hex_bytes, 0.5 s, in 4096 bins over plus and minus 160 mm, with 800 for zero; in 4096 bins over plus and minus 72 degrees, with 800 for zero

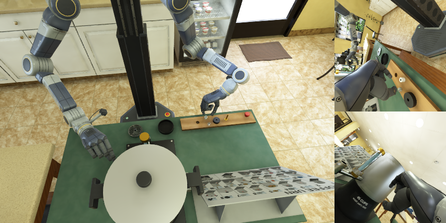R -218 622 240, 47 61 -64, 53 -77 -34, 27, tips 15 18 124, 15 76 125, 6 43 74, -10 40 66, -22 39 60. L 199 737 524, -7 89 -45, 99 0 -14, 15, tips 15 -26 124, 15 -67 125, 6 -44 74, -10 -40 66, -22 -39 60. Base. Camera 807, -1 81 59, 100 2 0

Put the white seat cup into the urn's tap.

800800800804802800B948008008008008008008008008008008008008008008008348068297FD7FE80AD7F800800800800800800800800800800800800800800800800800800
